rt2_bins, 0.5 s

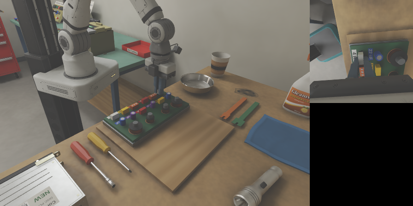R 512 -84 57, 0 0 -100, 93 -36 0, 11. Camera 743 -713 443, -30 77 -55, 92 38 2

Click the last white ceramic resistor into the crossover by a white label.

0 128 128 114 128 128 128 255
